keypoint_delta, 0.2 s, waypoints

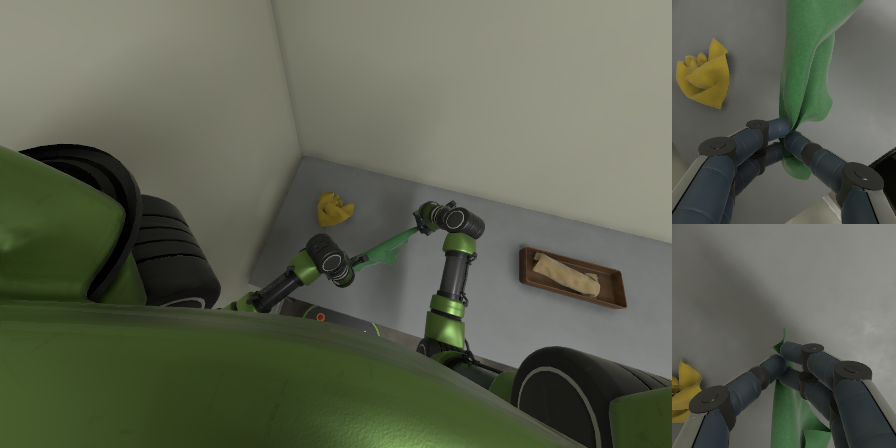R 302 796 354, 5 99 16, 57 10 -81, 0, tips 0 -7 146, 12 6 147, -12 2 146. L 31 793 213, 13 90 42, 41 33 -85, 0, tips 0 9 145, 12 -4 147, -12 -4 146. Base. Head 18 66. Camera 1804, 0 91 41, 100 0 0

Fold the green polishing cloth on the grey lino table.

R500500500t500509496i500491497m500496498 L500499500t500492497i500507497m500506497 B500500500
